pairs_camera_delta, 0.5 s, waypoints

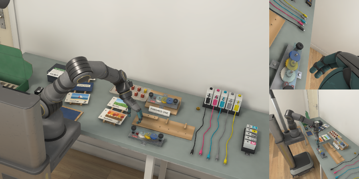R -2 140 1661, -6 82 57, 72 43 -55, 49, tips 12 9 105, 20 70 105, 5 70 105. Base. Camera 1166, 7 -82 -56

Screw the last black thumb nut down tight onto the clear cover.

position x=-1 y=-33 z=-38 rotation rx=-0.1 ry=-0.1 rz=+0.1 grip=+1 thumb thumb_x=+0 thumb_y=+0 thumb_z=+0 index index_x=+0 index_y=+0 index_z=+0 middle middle_x=+0 middle_y=+0 middle_z=+0 | base forward=+0 left=+0 turn_left=+0.0
